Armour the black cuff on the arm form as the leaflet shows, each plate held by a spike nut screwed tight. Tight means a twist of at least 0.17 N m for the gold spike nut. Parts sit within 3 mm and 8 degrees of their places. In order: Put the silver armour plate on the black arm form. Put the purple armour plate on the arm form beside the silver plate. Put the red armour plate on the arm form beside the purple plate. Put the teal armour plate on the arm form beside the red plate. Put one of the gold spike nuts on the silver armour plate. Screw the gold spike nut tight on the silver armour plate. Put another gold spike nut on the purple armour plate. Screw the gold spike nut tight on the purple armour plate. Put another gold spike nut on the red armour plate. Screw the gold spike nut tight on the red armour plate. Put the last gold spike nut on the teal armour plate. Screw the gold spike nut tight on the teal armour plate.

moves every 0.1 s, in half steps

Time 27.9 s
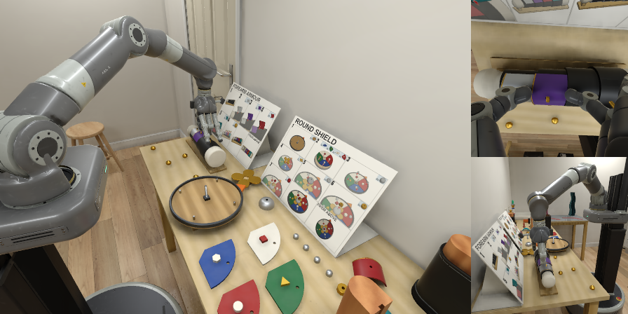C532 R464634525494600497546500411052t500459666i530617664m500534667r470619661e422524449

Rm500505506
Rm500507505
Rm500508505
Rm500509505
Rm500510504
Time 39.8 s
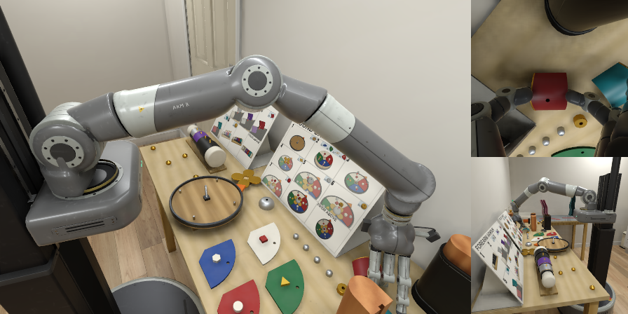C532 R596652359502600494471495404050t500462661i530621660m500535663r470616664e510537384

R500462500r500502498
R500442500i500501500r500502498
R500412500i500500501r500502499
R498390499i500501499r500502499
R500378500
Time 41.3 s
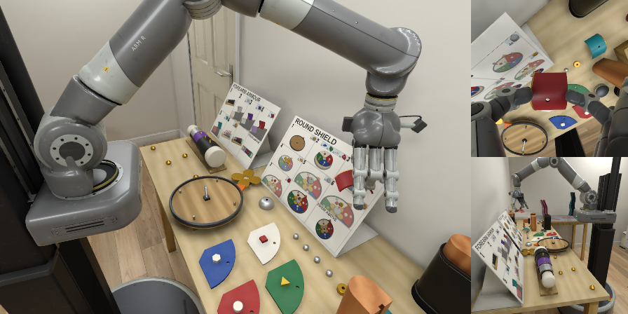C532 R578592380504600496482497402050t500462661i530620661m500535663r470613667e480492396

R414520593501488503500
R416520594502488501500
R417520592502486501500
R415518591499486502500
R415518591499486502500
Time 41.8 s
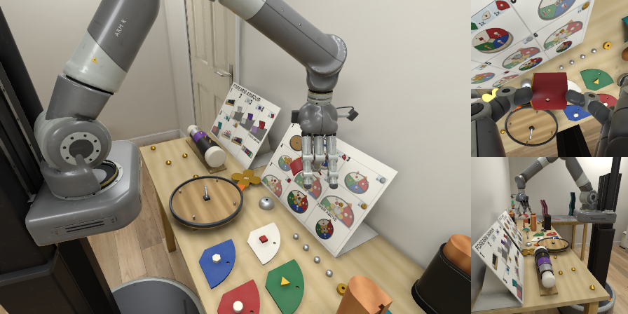C532 R552598408504600497496497400050t500462661i530620661m500535663r470613667e463482404

R417520592502486501500
R417520592502486501500
R415520591501486503500
R415520591501486503500
R418520590502486501500
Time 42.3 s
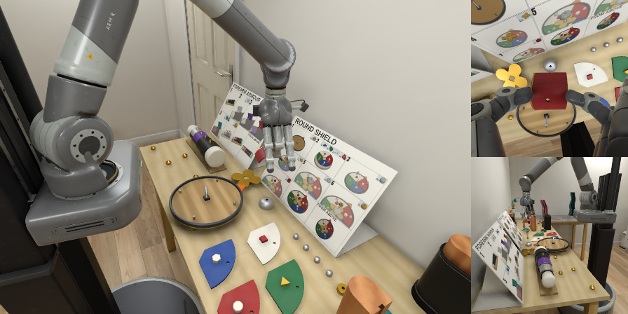C532 R531603431504600498508498400050t500462661i530620661m500535663r470613667e450478409

R417518592502486501500
R417518592502486501500
R415520591502486501500
R415520591502488501500
R417520592502488501500
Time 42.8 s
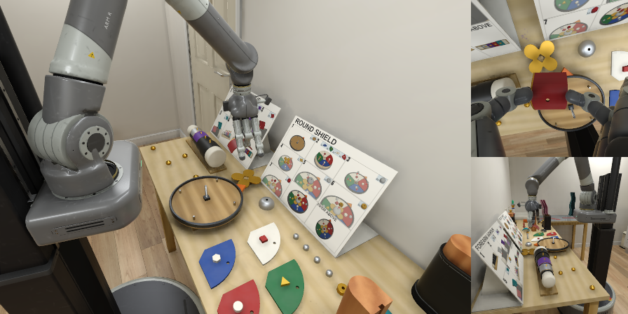C532 R505609459504600500522499402050t500462661i530620661m500535663r470613667e440478415

R417520592502486501500
R415520591502486501500
R415520591502486501500
R418520590502486501500
R418520590502486501500
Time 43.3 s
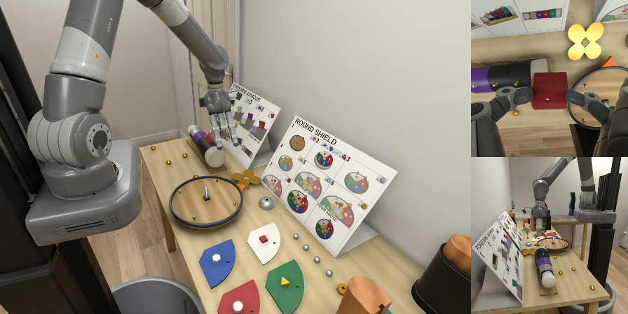C532 R482615485503600501535500406050t500462661i530620661m500535663r470613667e432482426

R419518588504486502500
R428516577504488502500
R441514563502490501500
R453510551502492501500
R465506539502494501500
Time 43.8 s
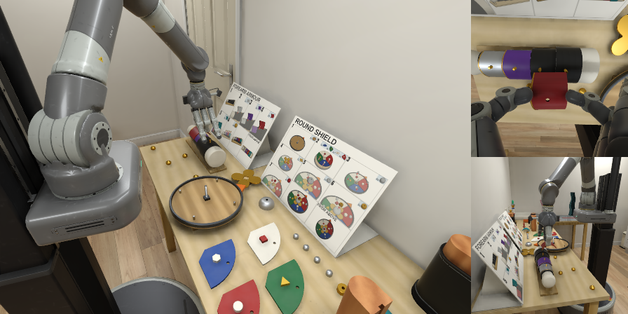C532 R463620505502600502545501411050t500462661i530620661m500535663r470613667e425489435

R482504520
R495500506
hold
hold
hold
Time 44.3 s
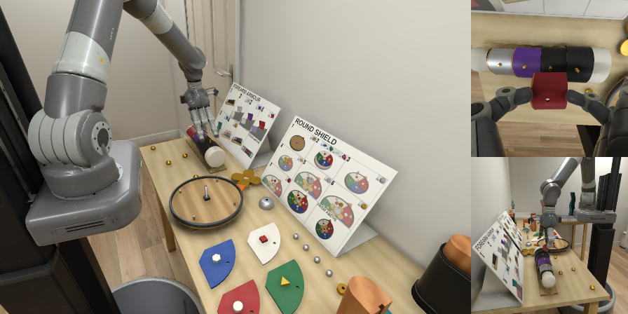C532 R461620508502600503546502411050t500462661i530620661m500535663r470613667e424490437

hold
R521516507499502502500
R539534515497506503500
R542540519496506505500
R533534515498506504500
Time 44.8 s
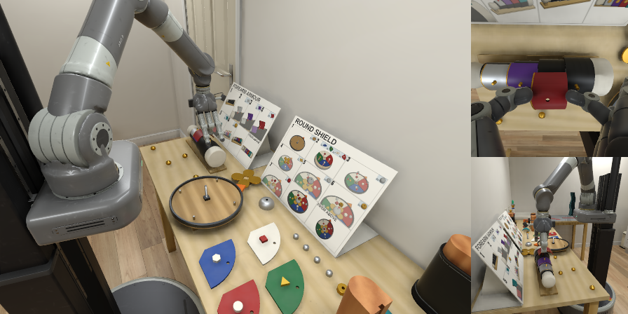C532 R468627511500600500542500409050t500462661i530620661m500535663r470613667e429496442

R519526506
R510520502500502500500
R504510502
hold
hold
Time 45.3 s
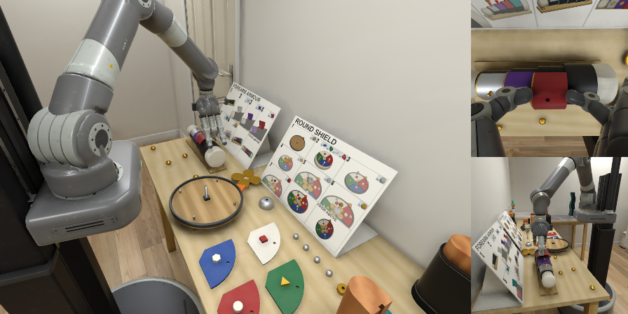C532 R470631512499600500541500409050t500462661i530620661m500535663r470613667e431500445

hold
R500504500
R500508500
R500508500
R500508500
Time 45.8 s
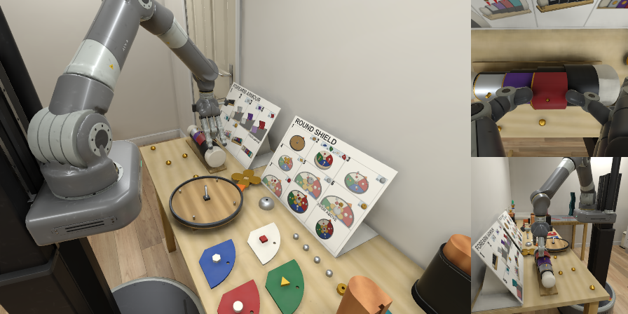C532 R470632512499600500541500409050t500462661i530620661m500535663r470613667e431501445

R498508499
R498508499
hold
Ri500502498
hold
R500500500i500502498
Ri500502498
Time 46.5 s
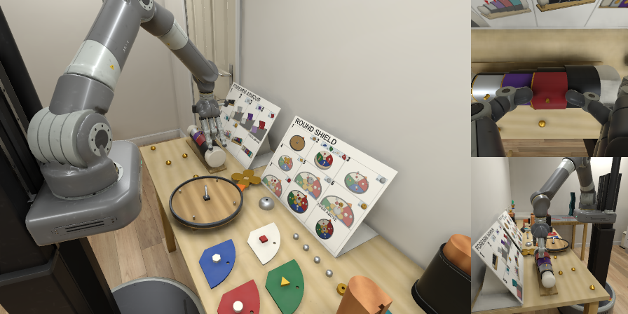C532 R470633512499600500541500409050t500462661i530617663m500535663r470613667e431502446

Ri500502498
Ri500502498
Ri500502498
Rt500502499i500502499m500497499r500501499
Rt500501500i500502499m500499500
Rt500500501m500501502r500501500
Rt500497504m500503504r500502499
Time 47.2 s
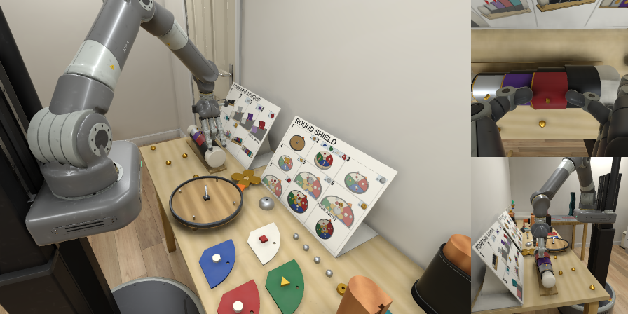C532 R470633512499600500541500409050t500462662i530615665m500535663r470612668e431502446

Rt500497506m500504507
Rt500497506m500505507
Rm500506506
Rm500507506
Rm500509506
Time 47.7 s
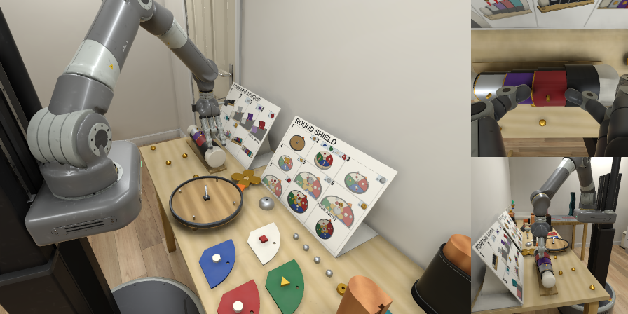C532 R470632513500600500541500409053t500458669i530614666m500535668r470613667e431502446

Rm500510505
Rt500500499m500511505
Rm500512505
Rt500499500m500513505
R500508496m500514505
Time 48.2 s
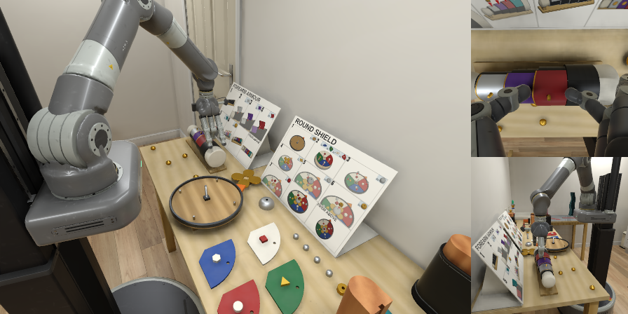C532 R470631513500600499541500409054t500458669i530614666m500535670r470613667e431502446

R500506496m500515505
R501500494m500515504
R501492494t500499500m500516503
R502484495
R501482498
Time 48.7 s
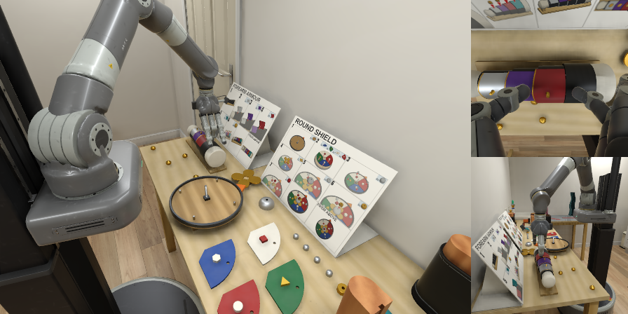C532 R470629512499600500541500409069t500457669i530614666m500549674r470613667e431500445

R499486497m500503500
Ri500504497m500494498r500503498
R500500500i500507494m500491497r500507494
Rm500492497r500508493
R506500492t500503496i500508493m500492493r500509492
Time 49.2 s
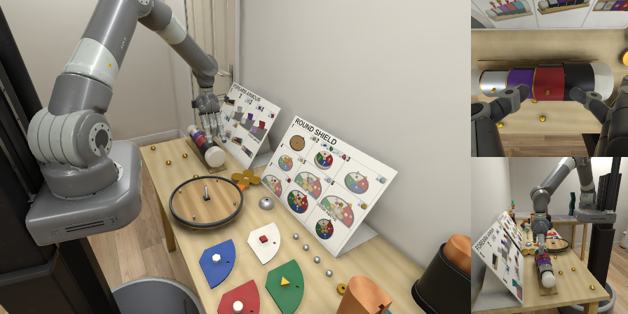C532 R470628512499600500541500409062t500457669i530617663m500542671r470616664e431499444

R524500462t500503497m500496500r500508493
R544500432t500499500i500507494m500499499
R560498411500498500500t500501496m500499497
R565498400t500500501i500502498m500497498
R566500396t500498502i500501498m500500499r500504496
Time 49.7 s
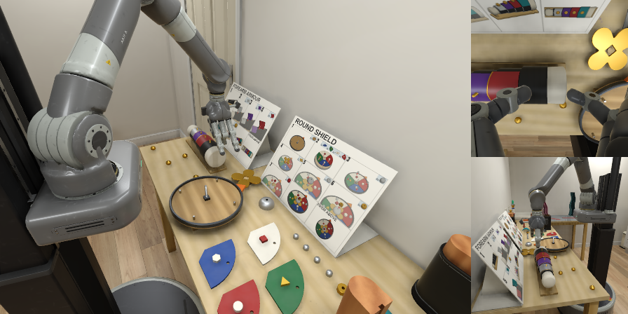C532 R484628490499600500542501409055t500459666i530623658m500538667r470621660e437492436

R567500394t500501498i500501499m500500498
R569500395498500499500t500502499i500501500m500498499r500503497
R569500395t500500499i500501499m500500499r500504496
R567500394498498499500t500499500m500499500
R567500394t500502499i500498501m500496499r500503497
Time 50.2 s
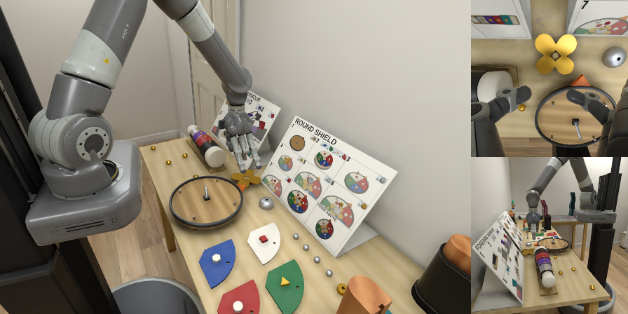C532 R501628464500600500543500410054t500460665i530622659m500537666r470620661e448486424

R567498394t500500498i500503497m500501500r500505496
R570500393t500500498i500503497m500501499r500503497
R569500395i500503497
R567500394r500505496
R567500394498498499500i500506495m500501500r500503497
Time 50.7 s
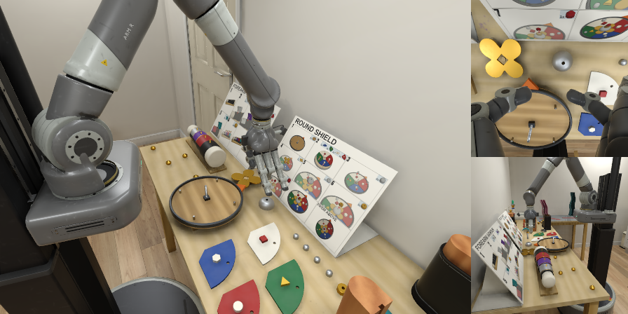C532 R520628434500600500543500410053t500460662i530618663m500537665r470619662e460484412

R569500395
R569500395i500508493r500505496
R567500394i500503497r500505496
R567500394r500508493
R567500394r500504496
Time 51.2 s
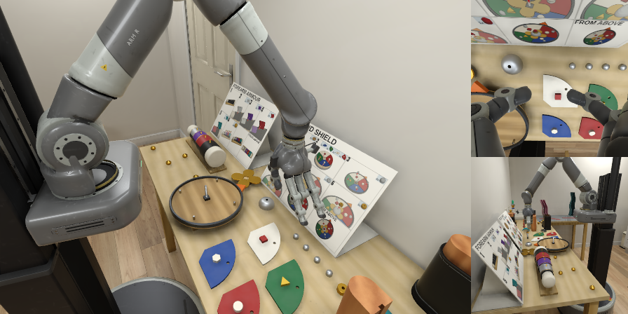C532 R541628402500600499544500410054t500460663i530624657m500537665r470624657e472486400

R569500395
R569498395498498499500
R567498394
R567500394
R567502394
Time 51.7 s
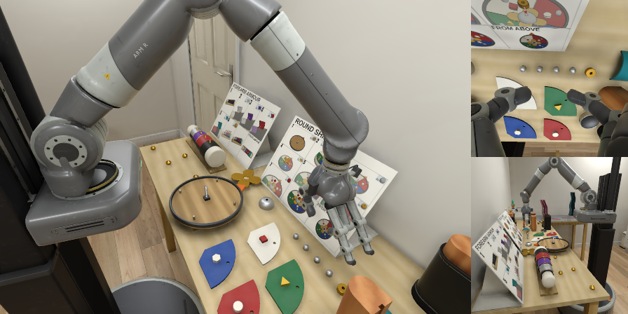C532 R560628372500600499545499411054t500460663i530624657m500537665r470625657e485493387

R569502395
R569502395499498497500
R567502394
R567504394
R565508400
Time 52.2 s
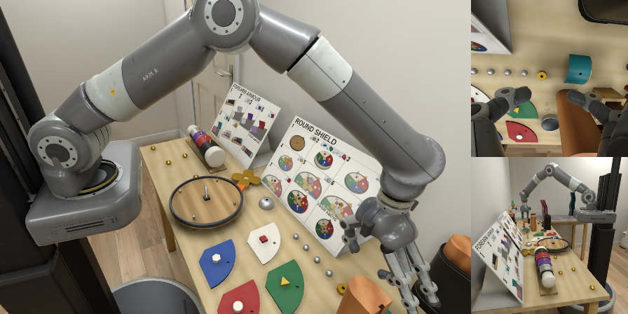C532 R577628346500600499546499411054t500460663i530624657m500538665r470625657e498506372

R557510412
R546512427
R533516447
R521518468
R510510487
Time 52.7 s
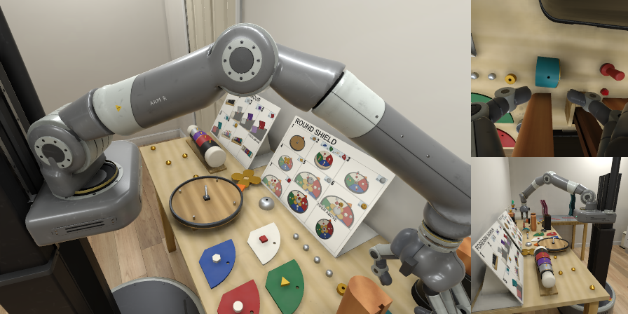C532 R589633327500600499546499411054t500460663i530624657m500538665r470625657e505521360

hold
hold
hold
R501538503501502498500
R502576505502504496500
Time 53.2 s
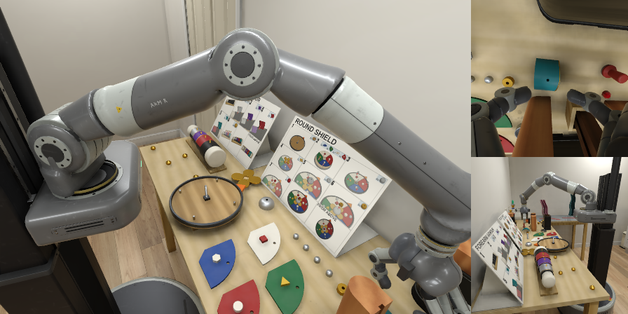C532 R589638328501600499545498411054t500460663i530624657m500538665r470625656e506523360

R500588504501506498500
R500576504501506498500
R499554502
R500534500
R500516500499500497500
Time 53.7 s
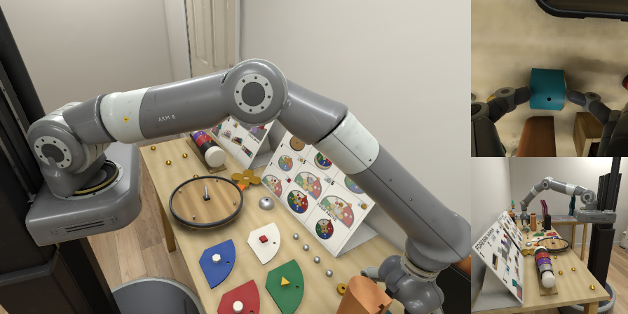C532 R589653328502600499542499409054t500460663i530624657m500538665r470625656e509533359

hold
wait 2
Rt500501500m500498500
Rt500503499i500497502m500495499r500497503
Rt500504499i500493506m500494498r500493506
Ri500492506r500493506
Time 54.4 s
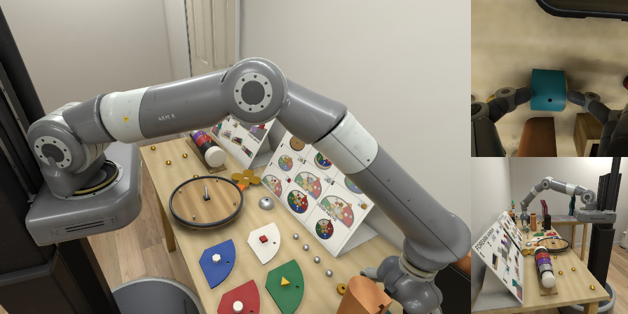C532 R589654328503600499542498409053t500461662i530623658m500537665r470624658e509532359

Ri500493506r500492506
Rt500503499i500492506r500492506
Ri500493505r500492506
Rt500503499i500493505r500492505
Ri500494504m500496499
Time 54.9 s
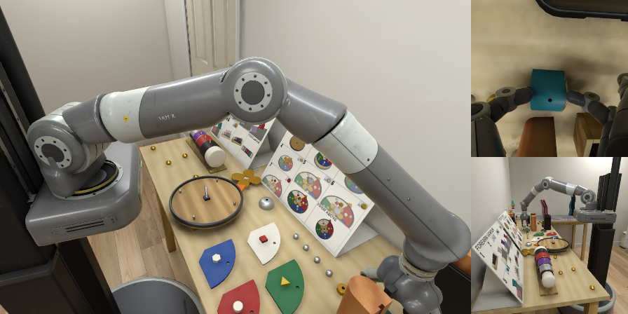C532 R589654328503600499542498409050t500462661i530610668m500535664r470610668e509532359

Rr500496502
R500500500
R500496500
R500494500
R500490500t500503499i500498501m500494498r500497502
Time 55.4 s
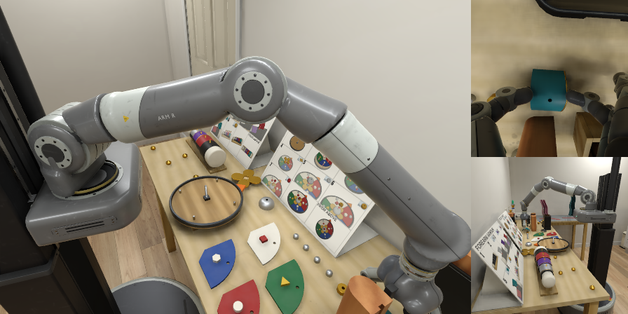C532 R589653328503600499542498409050t500462661i530607670m500535664r470607670e509532359

R500484500t500504498i500496502r500494503
R500476500i500494503m500493497r500493504
R500460500i500493503r500493504
R500438500i500493503r500494503
R500410500i500495503
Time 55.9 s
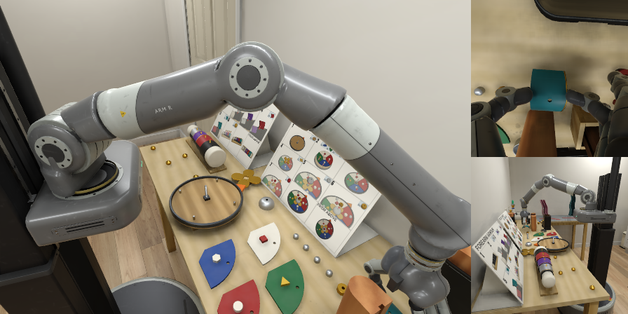C532 R589644328503600499542498409050t500462661i530598674m500535663r470598675e507526360

R500388500
R498376504502498501500
R491372509501494503500i500498501r500499501
R480376524499486502500
R469388545499476502500
